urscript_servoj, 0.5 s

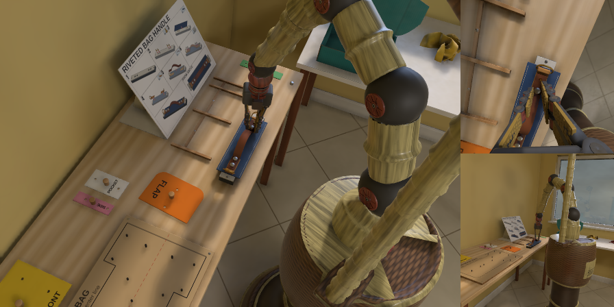R joints 15 24 32 99 0 25 -149, 532 -131 57, 0 0 -100, -72 -70 0, 19. Torso joints 266. Base. Camera -32 624 1172, 38 -45 -81, -69 -72 7
servoj([0.2580, 0.4190, 0.5530, 1.7280, 0.0019, 0.4349, -2.5999])
rq_move(217)
set_torso([0.266])
set_base([0.000, 0.000, 0.0000])

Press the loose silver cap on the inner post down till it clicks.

servoj([0.2584, 0.4015, 0.5459, 1.7361, 0.0018, 0.4518, -2.6004])
